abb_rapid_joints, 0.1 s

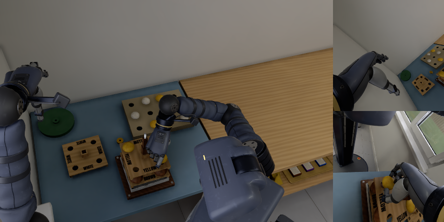R joints 49 46 -40 123 103 -93 -43, 358 -132 159, 0 0 -100, -37 93 0, 24, tips 16 19 107, 17 72 108, 6 45 65, -10 43 57, -21 41 52. L joints 108 26 -34 72 81 -99 4, 550 140 594, 24 -24 -94, -67 67 -34, 96, tips 15 12 123, 21 -106 124, 4 -106 125, -13 -107 122, -28 -104 102. Torso joints 703. Base. Camera -2 390 1199, 36 -53 -77, -78 -63 7
T_ROB_R: MoveAbsJ [49.5,46.1,-40.2,123.2,102.8,-92.8,-43.1], vmax, fine, tool0;
T_ROB_R: g_MoveTo 24.3;
T_ROB_R: Set_thumb [16.4,18.9,107.5];
T_ROB_R: Set_index [17.0,71.6,108.0];
T_ROB_R: Set_middle [6.2,45.0,64.6];
T_ROB_R: Set_ring [-9.9,42.8,57.4];
T_ROB_R: Set_little [-21.5,41.3,52.2];
T_ROB_L: MoveAbsJ [107.8,26.2,-33.9,72.0,81.3,-98.8,3.8], vmax, fine, tool0;
T_ROB_L: g_MoveTo 96.0;
T_ROB_L: Set_thumb [15.0,12.0,123.1];
T_ROB_L: Set_index [21.1,-105.7,124.2];
T_ROB_L: Set_middle [4.0,-106.2,125.3];
T_ROB_L: Set_ring [-12.6,-106.9,121.5];
T_ROB_L: Set_little [-28.1,-104.4,102.2];
Set_torso [703.1];
Set_base [0.0,0.0,0.0];

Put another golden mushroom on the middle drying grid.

T_ROB_R: MoveAbsJ [49.2,46.3,-40.2,123.3,102.7,-92.7,-43.3], vmax, fine, tool0;
T_ROB_R: g_MoveTo 9.0;
T_ROB_R: Set_thumb [16.0,21.6,106.3];
T_ROB_R: Set_index [17.8,65.4,106.3];
T_ROB_R: Set_middle [6.2,45.0,64.1];
T_ROB_R: Set_ring [-9.9,42.4,56.8];
T_ROB_R: Set_little [-20.9,40.7,51.6];
